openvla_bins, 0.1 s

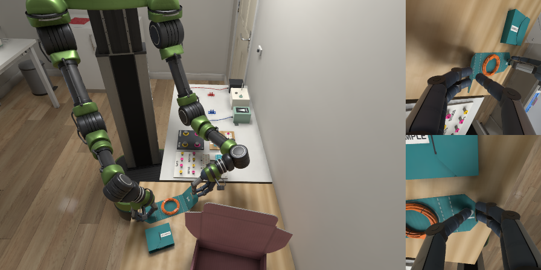R -236 329 975, -8 74 66, -93 19 -33, 8, tips 0 -13 145, 12 12 147, -12 12 147. L -24 239 1003, -53 74 42, -76 -20 -61, 6, tips 0 13 146, 12 -10 146, -12 -10 146. Base. Camera 1692, 3 -73 -68

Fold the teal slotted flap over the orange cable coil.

128 128 128 128 128 128 28 128 128 128 128 128 128 128 128 128 122 127 124 127 125 131 16 128 128 128 128 128 128 128 127 128 128 128 128
